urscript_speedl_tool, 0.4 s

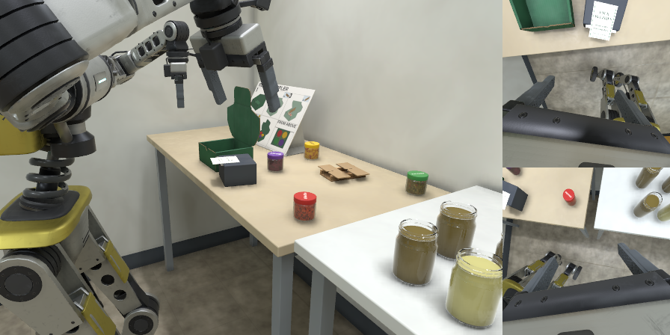R -11 91 626, 27 91 32, 77 0 -64, 110. L -226 175 1176, 0 100 0, 18 0 -98, 110. Base. Camera 1250, 0 32 95, 100 0 0

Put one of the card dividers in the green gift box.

speedl(in_tool([0.000, 0.000, 0.000, 0.00, 0.00, 0.00]), a=5) # right
rq_move(0) # right
speedl(in_tool([0.000, 0.000, 0.000, 0.00, 0.00, 0.00]), a=5) # left
rq_move(0) # left
set_base([0.000, 0.000, 0.075])
